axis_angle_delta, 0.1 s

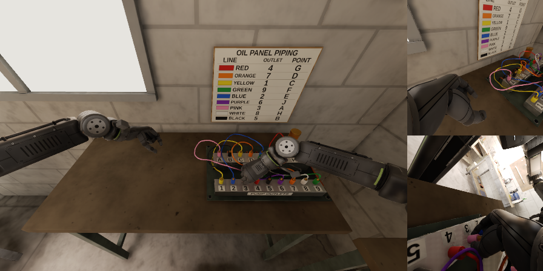R 438 -164 55, 24 15 -96, -51 86 1, 0, tips 5 32 102, 14 52 105, 6 38 53, -9 36 47, -19 35 43. L 505 171 178, -24 -57 -79, -96 25 11, 17, tips 13 -19 105, 13 -60 105, 6 -37 62, -8 -34 55, -18 -32 50. Base. Head 0 42. Camera 133 2 567, 74 0 -67, 0 -100 0

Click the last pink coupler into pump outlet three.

right position: 0.3 -0.3 -1.1; rotation: -0.95 0.15 -0.27 0.4; gripper: 0.0; thumb: 1.2 3.2 -1.9; index: 0.8 -3.8 -2.4; middle: 0.0 0.0 0.0; ring: 0.0 0.0 0.0; little: 0.1 0.0 0.1
left position: 0.1 -0.1 0.0; rotation: 0.64 0.77 0.00 0.1; gripper: 1.7; thumb: 0.0 0.0 0.0; index: 0.0 0.0 0.0; middle: 0.0 0.0 0.0; ring: 0.0 0.0 -0.1; little: 0.0 0.0 -0.1
base: 0.0 0.0 0.0
